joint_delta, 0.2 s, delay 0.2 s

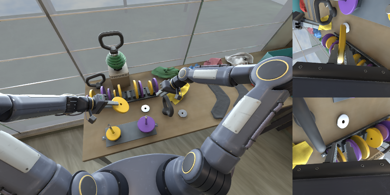R joints 34 37 33 103 -12 34 1, 504 -174 147, 21 49 -84, -2 86 50, 22. L joints 15 27 8 120 56 34 -49, 443 95 189, 27 -74 -61, -5 63 -78, 14. Torso joints 531. Base. Camera 46 -12 756, 59 -10 -80, -16 -99 0

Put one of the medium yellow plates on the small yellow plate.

R211576304270284636675500 L761566487564559818235486 B500500500
